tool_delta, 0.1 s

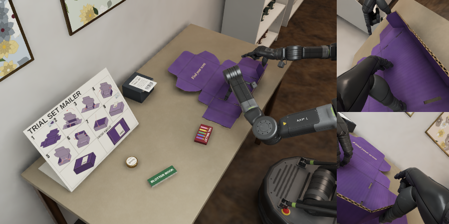R 438 1034 1339, -42 88 24, -76 -48 44, 72, tips 15 -13 122, 16 105 124, 6 43 74, -10 40 66, -21 39 60. L 304 1074 1166, -14 99 9, -40 3 -92, 96, tips 15 12 122, 21 -101 126, 4 -106 125, -13 -107 122, -28 -104 102. Base. Camera 1089, 0 73 69, 100 0 0

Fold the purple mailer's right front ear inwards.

R520518512510502496498t500501500i500501500m500500500r500500500l500500500 L504503513500501500490t504495501i501510502m500500500 B500500500
